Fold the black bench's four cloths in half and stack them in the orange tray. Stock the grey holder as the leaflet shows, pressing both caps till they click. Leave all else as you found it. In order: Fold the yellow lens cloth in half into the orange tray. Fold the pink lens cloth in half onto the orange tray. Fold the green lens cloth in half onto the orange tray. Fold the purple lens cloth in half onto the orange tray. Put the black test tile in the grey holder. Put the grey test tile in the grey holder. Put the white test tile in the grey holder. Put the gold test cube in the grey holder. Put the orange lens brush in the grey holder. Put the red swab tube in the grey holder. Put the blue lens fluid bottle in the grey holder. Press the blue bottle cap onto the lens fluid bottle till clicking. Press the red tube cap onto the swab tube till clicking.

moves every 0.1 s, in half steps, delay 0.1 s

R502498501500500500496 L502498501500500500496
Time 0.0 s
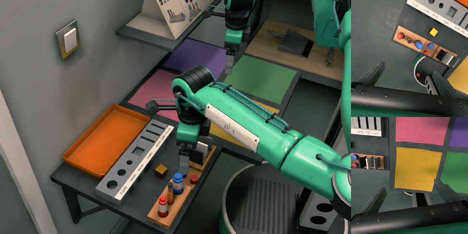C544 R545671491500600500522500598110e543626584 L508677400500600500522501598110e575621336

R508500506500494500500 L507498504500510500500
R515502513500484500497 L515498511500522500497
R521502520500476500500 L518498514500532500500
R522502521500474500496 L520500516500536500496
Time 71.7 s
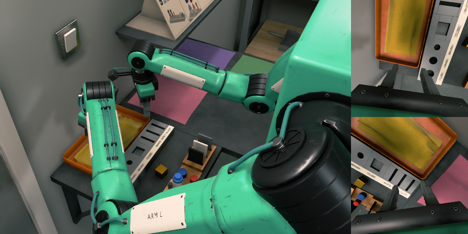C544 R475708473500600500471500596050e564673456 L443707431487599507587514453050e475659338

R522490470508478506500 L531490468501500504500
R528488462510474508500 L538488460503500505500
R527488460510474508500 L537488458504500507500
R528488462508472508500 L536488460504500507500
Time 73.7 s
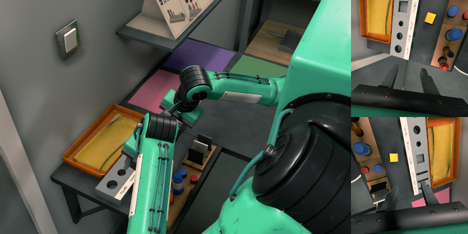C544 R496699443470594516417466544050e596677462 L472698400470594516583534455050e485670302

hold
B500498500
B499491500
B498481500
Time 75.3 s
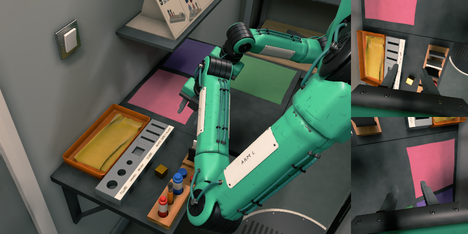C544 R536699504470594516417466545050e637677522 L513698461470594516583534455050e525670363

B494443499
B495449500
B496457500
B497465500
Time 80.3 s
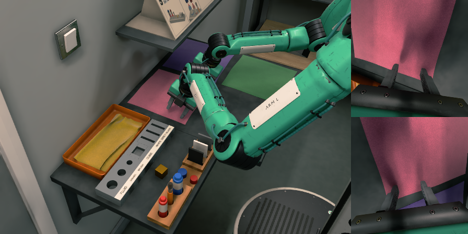C544 R524733541470594516417466545050e632676543 L500733498470594516583534455050e539669400

L500502500
R500500500
L500500500
L500500500
hold
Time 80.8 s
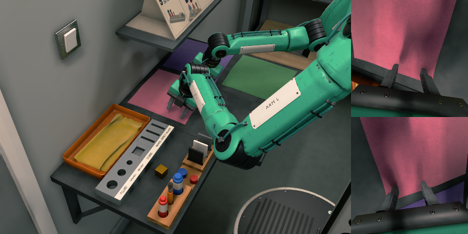C544 R523733541471594516417467545051e632676543 L500734498470594516583534455050e539669400

hold
R505500497 L505500497
R515502492 L515502492
R524504488 L523502486
R533506484 L533506482
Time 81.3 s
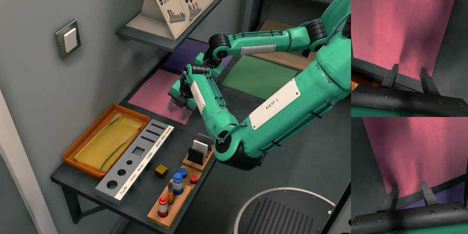C544 R525733540470594516417466545049e635676543 L502734497470594517582534455049e540669398

R538508480 L536508479
R542512477 L540510478
R543514475 L546514476
R549518474 L549516474
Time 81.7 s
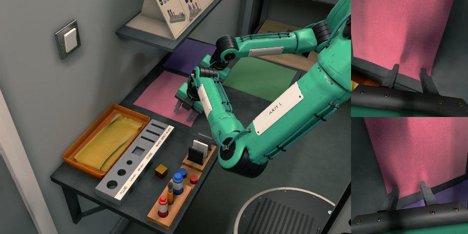C544 R532733536469594517418465545047e641678542 L508734494469594517582535455047e543671394

R553520473 L553518471
R557522472 L554520468
R560524469 L558522467
R562526468 L560524467
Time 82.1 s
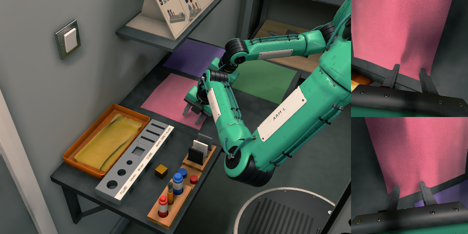C544 R539733533468593517418464545045e647678542 L515734490469593518582536455045e545672390

R562528468 L560526467
R562528468 L561526464
R564530466 L561528464
R564530468 L561528464
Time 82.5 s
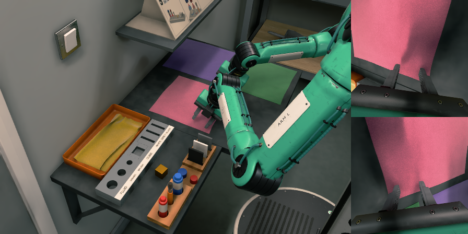C544 R547733528467593517419463545044e655679541 L524734486468593518582537455044e549674384

R560530469 L558528467
R559530471 L556528468
R555530472 L553528471
R552530475 L551526471
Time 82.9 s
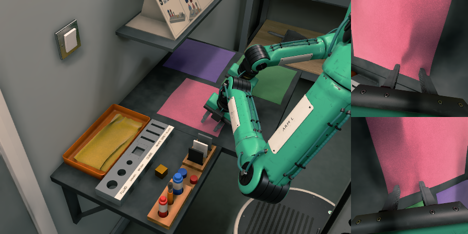C544 R555733524467593517419463545043e662679540 L531734482468593518582537456043e552675380

R544528479 L541526476
R535528483 L530526480
hold
hold
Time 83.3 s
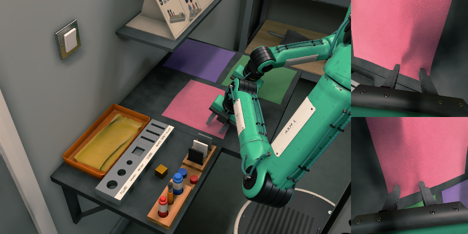C544 R558733522468593517419463545044e666679539 L535734480468593518582537456044e554676377

hold
R522520490497498488500 L519518487494500491500
R524510488494498485500 L521508485491498488500
R520500491494498483500 L518498487490498486500
R511492495494500485500 L509490494490500486500
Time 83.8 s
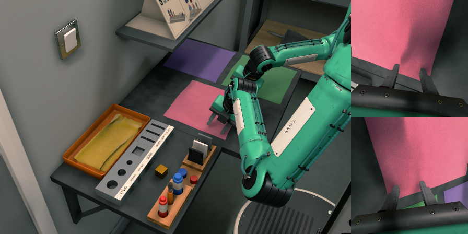C544 R560734521473595515416469545049e665679540 L537734478473595515584531455049e554676378

R491490504494500485500 L491490506492500485500
R474498512492500485500 L475496514492500485500
R465504519492500485500 L467504518493500487500
R465504519493500487500 L467504518493500487500
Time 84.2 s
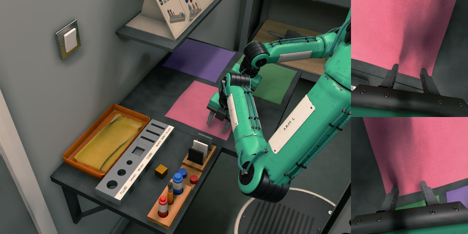C544 R559733522482598511414479546050e659679540 L535733479481598510586521454050e552675382

R467502516493500487500 L469502518493500487500
R469504516493500487500 L469500518493500487500
R469504516492500485500 L469502518493500487500
R467504518493500487500 L467504518493500487500
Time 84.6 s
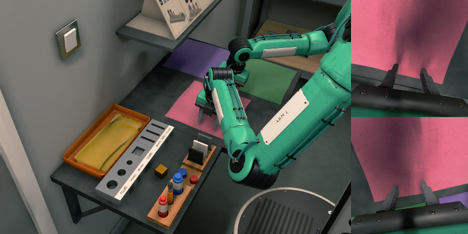C544 R551734526493600505412492547050e645678541 L527734484492600503588509453050e546673391

R467502516493500487500 L467504518492500485500
R471502515495500487500 L471502515493500487500
R482500509 L482500511496500493500
R495500503500500498500
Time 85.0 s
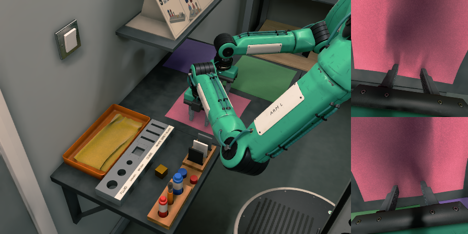C544 R544735530502600500412502547050e635677542 L521734488502600498588498453050e542671399

hold
hold
hold
hold
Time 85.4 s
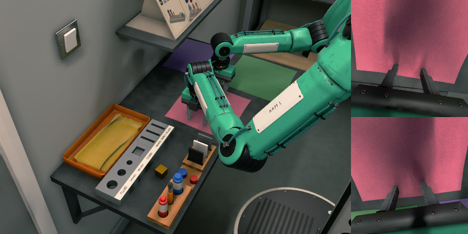C544 R544735530503600500412502547050e635677542 L520734488502600498588498453050e542671399

R500502500 L500502500
R500502500 L500502500
hold
hold
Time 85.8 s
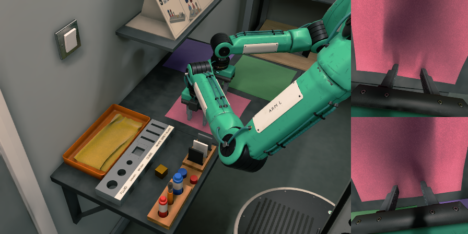C544 R543735530503600500412502547050e635677542 L520735488502600498588497453050e542671399

R506500499500502502500 L504502499502502501500
R507500496500504502500 L506504499
R509500496501504504500 L508504498502504501500
R507498496 L506502501502504501500
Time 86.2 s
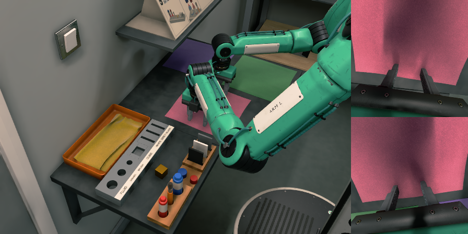C544 R544735530501600500413501549050e636677541 L521736488501600499587499451050e543671398

R506500499500502502500
L502500500500500502500
hold
hold
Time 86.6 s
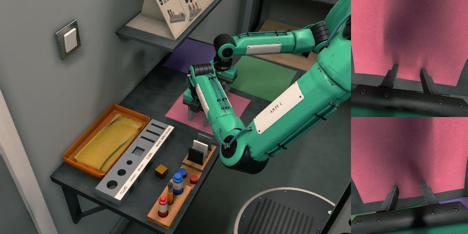C544 R545736530500600500413500549050e637677541 L521736488500600500587500450050e543672398

hold
hold
R501496498 L502496500
R503496497
L501496498
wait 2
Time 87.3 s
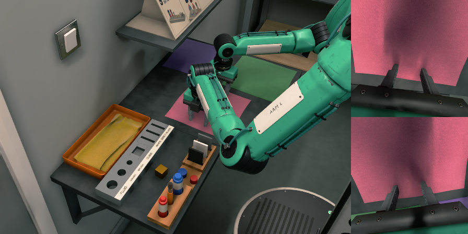C544 R545735529500600500413500549050e638677541 L521736488500600500587500451050e543672398

hold
L502500500
R502502500 L502502500
R502504500 L502504500
R501504498 L502504500
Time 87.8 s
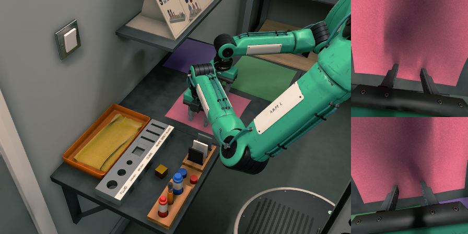C544 R545736529500600500413500549050e638677541 L521736488500600500587500451050e543672398

R500504498 L502504500
R502504500 L500504500
R502504500 L501504498
L501506498
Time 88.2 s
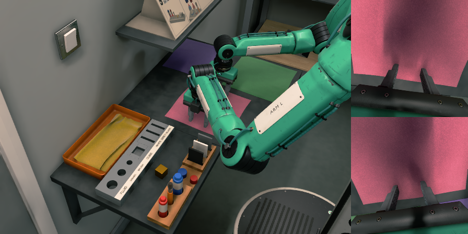C544 R545736529500600500413500549050e638677541 L521737488500600500587500450050e543672398

hold
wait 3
R502506500500500500493 L502504500500500500493
hold
R502504500 L500506498
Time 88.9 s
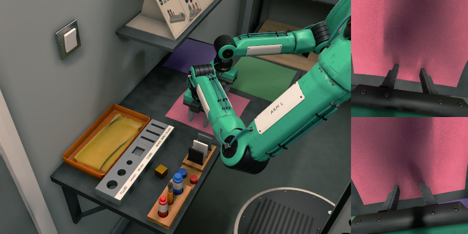C544 R545736529500600500413500549044e638678541 L522737488500600500587500451044e543672398

hold
R502506500500500500493 L500506498500500500493
hold
L501504498
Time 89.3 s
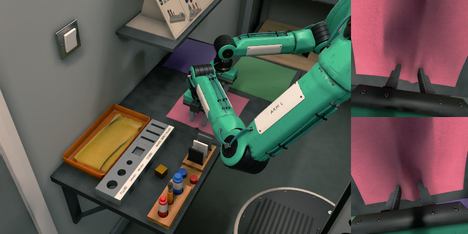C544 R545736529500600500413500549038e638678541 L521737488500600500587500450038e543672398

R502504500
R502504500500500498493 L501506498500500500493
hold
R504506499500500500500
hold
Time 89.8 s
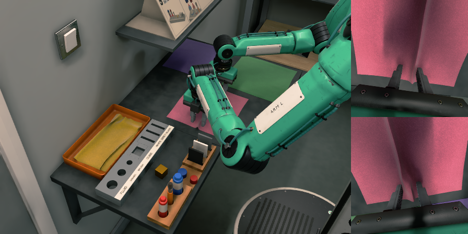C544 R545736529500600500413500549032e637677541 L521737488500600500587500450032e543672398

R504506499500500500494 L501506498500500500493
hold
R504504499
hold
R502506500500500498493 L501504498500500500493
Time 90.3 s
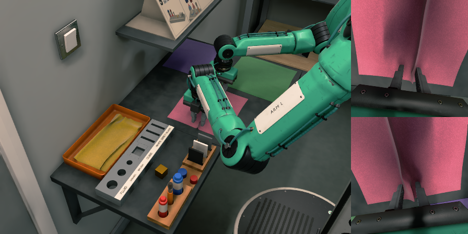C544 R545736529500600500413500549027e638678541 L521737488500600500587500450026e543672398

hold
R504506499500500500500 L501506498
hold
R504504499500500500493 L501506498500500500493
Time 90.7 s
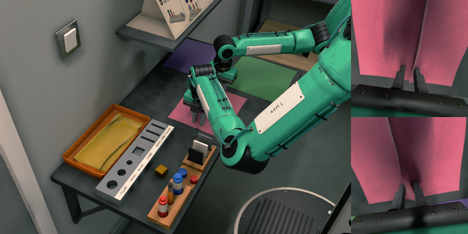C544 R545736529500600500413500550020e638678541 L521737488500600500587500450020e543672398

hold
R502506500
hold
R502506500500500498493 L500506498500498500493
R502506500500500500493 L500506498500498500493
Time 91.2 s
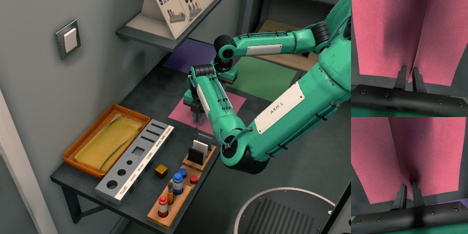C544 R545736529500600500413500550014e638677541 L522737488500600500587500450014e543672398

R502506500500500500500
L498504499
hold
hold
L498506499
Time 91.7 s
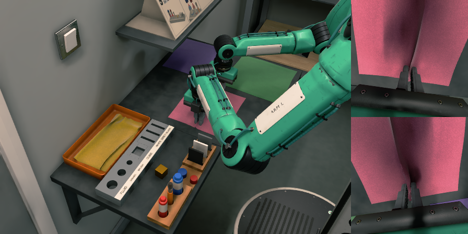C544 R545736529500600500413500550009e637677541 L522737488500600500587500451006e543672398

R502504500
hold
R502506500
L498504499
hold
hold
L498506500
R502504500
hold
R502506500
L498504499
hold
hold
hold
L498506500
hold
R502504500
hold
R502506500 L498504499
hold
hold
hold
L498506500
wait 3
L498504499
hold
R502504500
L498506499
R502506500
hold
hold
L498504500
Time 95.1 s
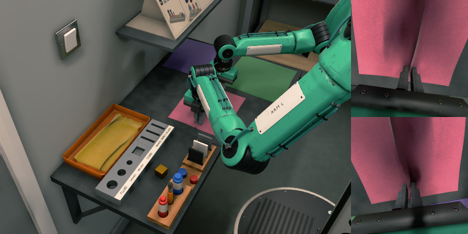C544 R545736529500600500413500550009e637677541 L522737488500600500587500451006e543672398

hold
L498506499
hold
R502504500
L498504499
R502506500
hold
L498506500
hold
hold
hold
L498504499
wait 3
R502504500
R502502500 L498502500
R502500500 L498500499
R502498500 L498498499
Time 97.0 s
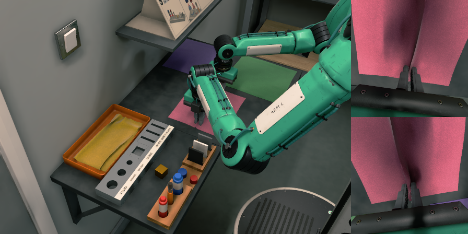C544 R545736529500600500413500550009e637677541 L522737488500600500587500451006e543672398

R504492499 L500492498500500500495
R504484499 L500484498
R502478500 L502478500
R501474498 L502474500
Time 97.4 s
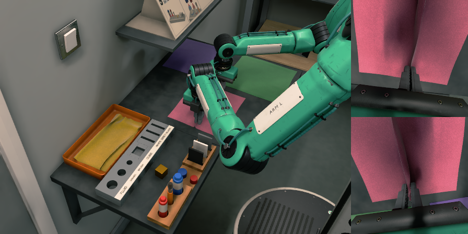C544 R545735529500600500413500550008e638677541 L521735488500600500587500451002e543672398

R503462497503500503500 L505460497503500505500
R507448496504498509500 L507446494506500509500
R509438496505498511500 L510438491507500511500
R511438495507498511500 L511436493507500511500
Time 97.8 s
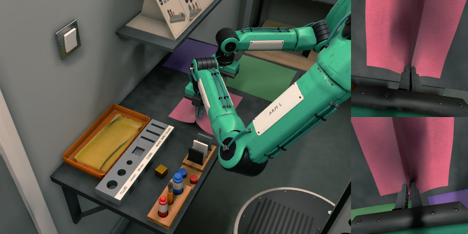C544 R545727529497600501413497549008e639677543 L522727488497600502587504451002e542671395

R509438496507498511500 L510438491505498511500
R509440496507500511500 L509438494505498511500
R509440496507500513500 L509440494507500513500
R511442495508500515500 L508442492508500515500
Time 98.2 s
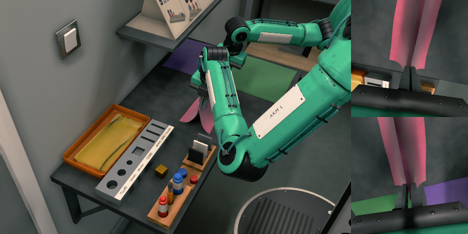C544 R547714528489599506413487548008e643676546 L524714486489599507587513452002e541670391

R513442495508500515500 L510442491508500517500
R511442495508500515500 L510442491508500517500
R511442493510500514500e511500503 L511444493508500515500
R511444493510500516500e511500502 L511442493508498515500
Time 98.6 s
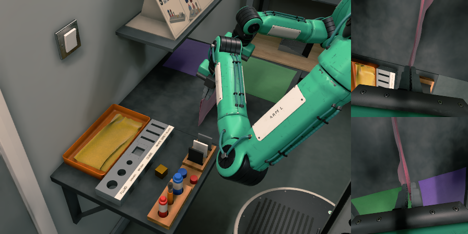C544 R550700527477596512416474547008e647676548 L526701485477596513584527453002e539669387

R511444495508498517500e510498506 L510442491508498517500
R509442496508498515500 L510442491508500517500
R511440495510500514500 L511442493508500515500
R511442495510500514500 L511442493508500515500
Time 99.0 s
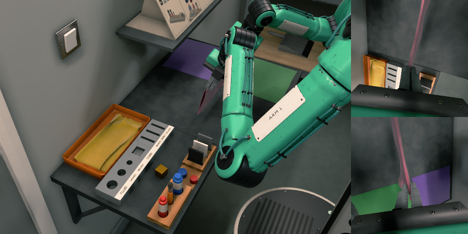C544 R552689526466592518419462544008e649675549 L528689484466592519581539455002e538668386

R511442495508500517500 L510442491508500517500
R509446496508500515500 L510446491508500515500
R507464496506500509500 L507464494504498509500
R504486499
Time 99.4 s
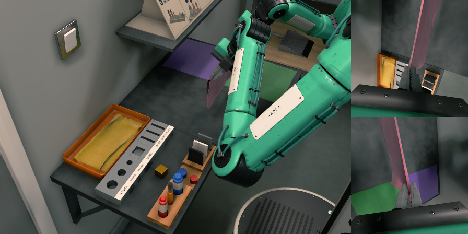C544 R554677525456587523424451541008e649675551 L530677482457587525576549458002e536667386

hold
hold
hold
hold
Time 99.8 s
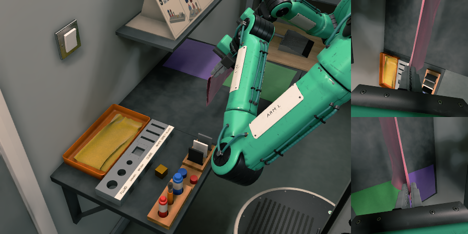C544 R554676525456587523424450541008e649674551 L530677482456587524576550459002e536667387

B501505500
B502513500
B503524500
B503534500
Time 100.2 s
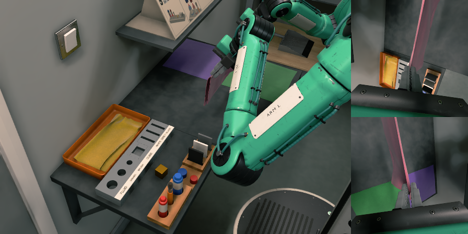C544 R552677523456587523424450541008e646674547 L529676481456587524576550459002e533667383

B505543500
B506550500
B507557500
B507562499
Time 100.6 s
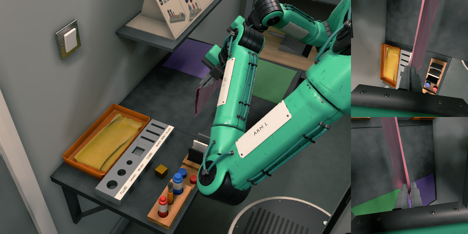C544 R541676507456587523424450541008e634675530 L517676464456587524576550459002e522667366

B508567499
B508569500
B508571500
B508570500
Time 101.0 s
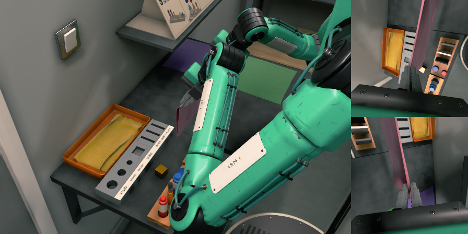C544 R527677487456587523424450541008e622674513 L503677444456587524576550459002e509667348

B508569500
B508566500
B507561500
B506556500
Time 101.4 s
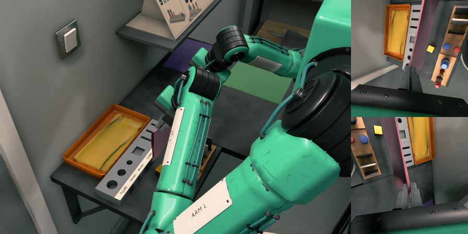C544 R508676460456587524424450541008e602674484 L484677418456587524576550459002e489667320

B506549500
B505540500
B504531500
B502521500
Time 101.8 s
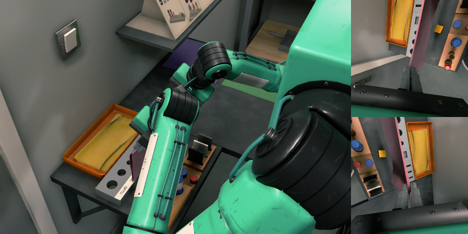C544 R496676444456587524424450541008e592674469 L473677401456587524576550459002e479667305

B501511500
hold
hold
hold
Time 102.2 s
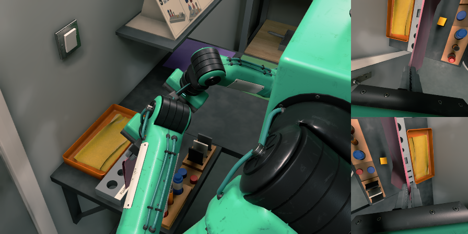C544 R494676441456587524424450541008e590674467 L471677398456587524576550459002e477667303

hold
hold
hold
hold
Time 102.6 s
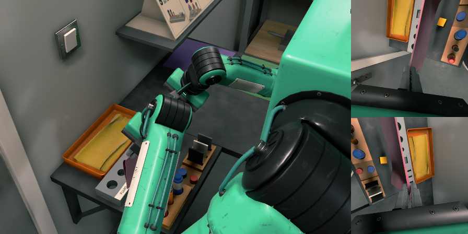C544 R495677441456587524424450541008e590674467 L471677399456587524576550459002e477667303

hold
R502498500 L502498500
hold
hold
